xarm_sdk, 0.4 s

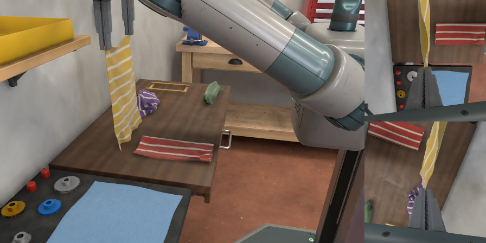R 668 -80 1164, 2 0 -100, 98 17 2, 2. L 655 127 1163, 3 0 -100, -99 -14 -3, 2. Base. Camera 297 859 1333, 18 -88 -45, -98 -20 1
right.set_servo_cartesian([668.3, -79.8, 1164.3, 178.7, 0.4, 100.0])
right.set_gripper_position(12)
left.set_servo_cartesian([655.0, 127.2, 1163.1, -178.5, -0.1, -81.7])
left.set_gripper_position(13)
base.move(0.0, 0.0, 0.0)

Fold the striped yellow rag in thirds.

right.set_servo_cartesian([655.9, -82.2, 1191.0, 179.8, 0.0, 91.0])
right.set_gripper_position(10)
left.set_servo_cartesian([656.7, 128.3, 1190.0, -179.8, 0.1, -89.6])
left.set_gripper_position(34)
